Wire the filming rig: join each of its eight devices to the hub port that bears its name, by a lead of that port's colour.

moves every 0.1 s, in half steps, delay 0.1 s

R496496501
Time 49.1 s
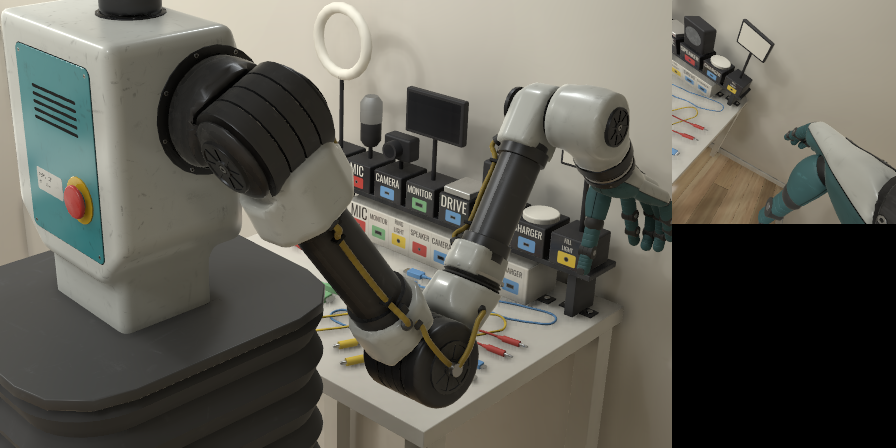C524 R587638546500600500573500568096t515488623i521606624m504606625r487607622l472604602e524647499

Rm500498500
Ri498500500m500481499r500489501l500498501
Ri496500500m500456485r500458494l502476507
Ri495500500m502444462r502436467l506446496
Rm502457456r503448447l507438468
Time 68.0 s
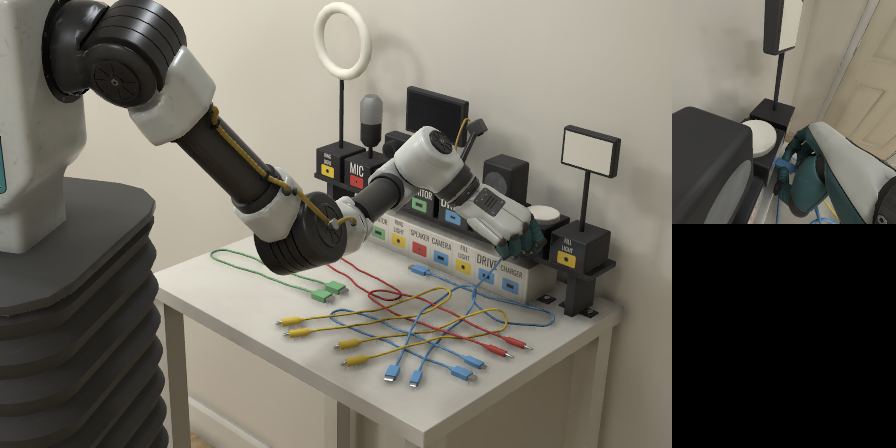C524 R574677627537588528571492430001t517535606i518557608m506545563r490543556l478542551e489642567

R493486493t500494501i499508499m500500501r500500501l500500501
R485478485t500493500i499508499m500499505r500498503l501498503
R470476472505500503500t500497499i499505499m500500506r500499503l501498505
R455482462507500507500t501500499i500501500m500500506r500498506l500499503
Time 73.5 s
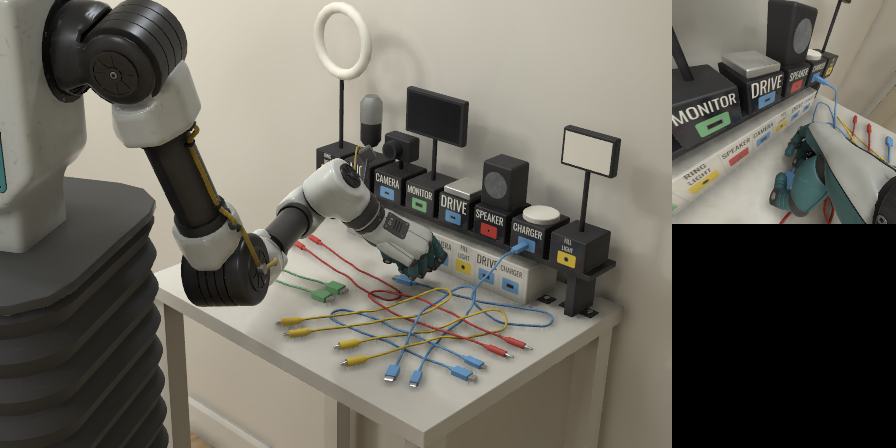C524 R534695647514589543595500469014t517526606i517568608m506543574r490540566l479539560e465655564

R501494494498468500500
R501494496500468500500
R499496496500468500500
R499494494500468500500
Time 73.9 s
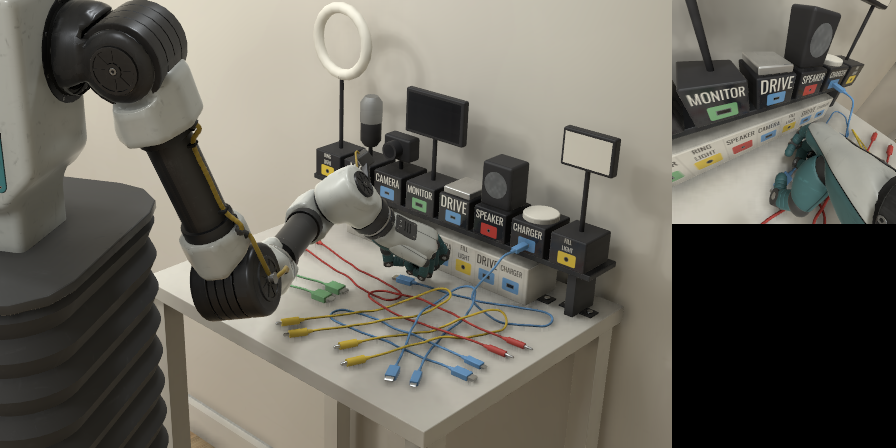C524 R534694646503590544600500492014t517526606i517568608m506543574r490540566l479539560e469655556

R499494494498468500500
R501494496498468498500
R501494496500468498500
R499496496500468500500
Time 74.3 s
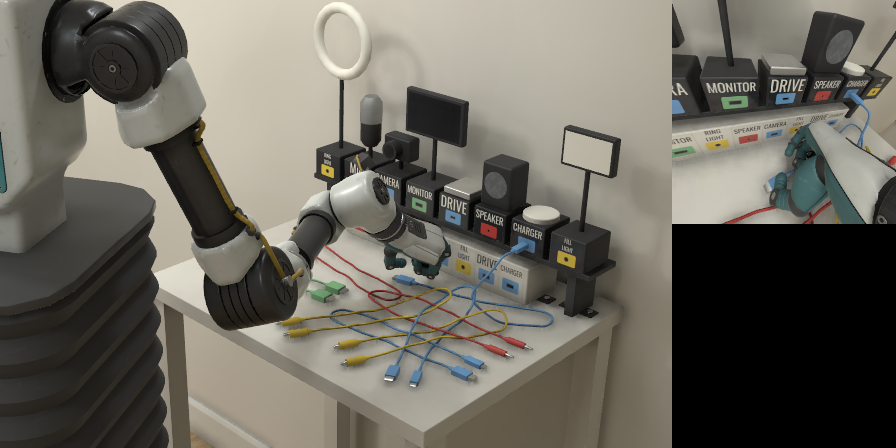C524 R534694645494590543599499516014t517526606i517568608m506543574r490540566l479539560e474654549

R499496496498468500500
R501494496498468500500
R501496496498468500500
R499494496500468500500
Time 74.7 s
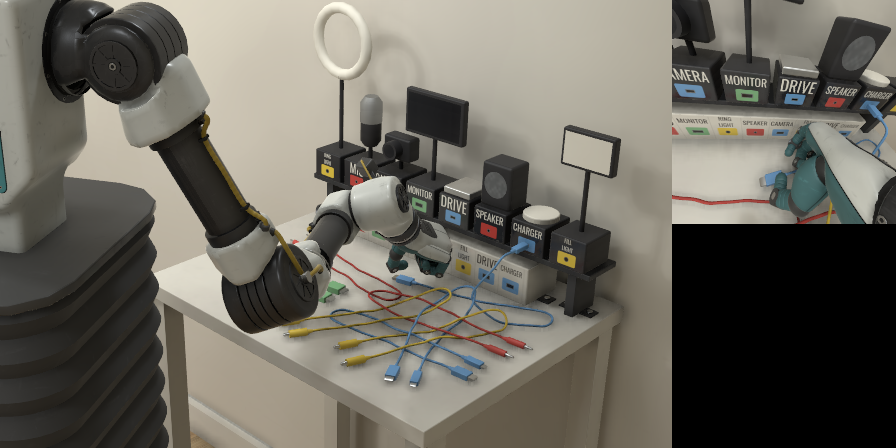C524 R534694644483591539592500539014t517526606i517568608m506543574r490540566l479539560e481651544

R499494496500468498500
R499494496500468498500
R499496496498470500500
R499496496498470500500
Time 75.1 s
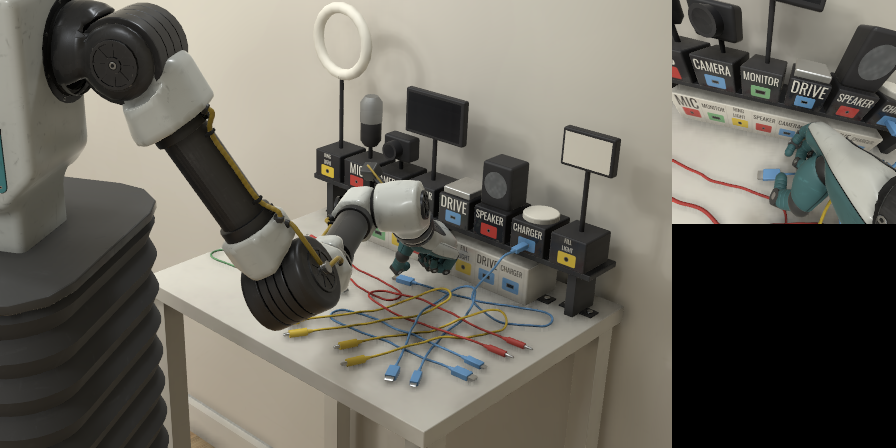C524 R534693643476591533580500560014t517526606i517568608m506543574r490540566l479539560e487647541

R500494498500472498500
R500494498500476498500
R500496498500482500500
R500496498500490500500
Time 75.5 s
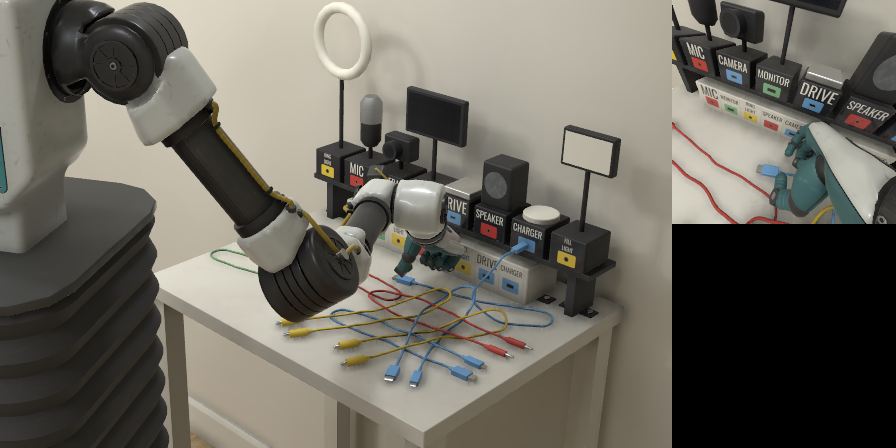C524 R534693643470591527567500574014t517526606i517568608m506543574r490540566l479539560e493643540

hold
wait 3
R496498501
R496500501
hold
